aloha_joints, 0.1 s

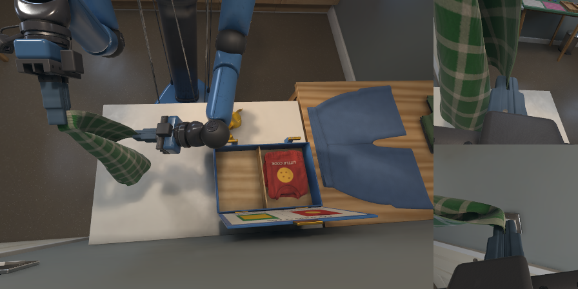R joints -6 17 142 -5 -98 -88, 565 -184 563, 88 0 -47, 47 0 88, 2. L joints -13 21 80 71 -89 -79, 522 -99 350, -13 -94 -31, -99 14 -1, 2. Torso joints 837. Base. Camera 751 64 947, -31 9 -95, 6 100 7
[-0.219, 0.362, 1.403, 1.245, -1.552, -1.376, 0.02, -0.108, 0.299, 2.481, -0.092, -1.704, -1.532, 0.02, 0.837, 0.000, 0.000, 0.000]

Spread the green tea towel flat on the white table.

[-0.210, 0.344, 1.476, 1.188, -1.556, -1.351, 0.00, -0.095, 0.294, 2.477, -0.072, -1.702, -1.536, 0.00, 0.837, 0.000, 0.000, 0.000]
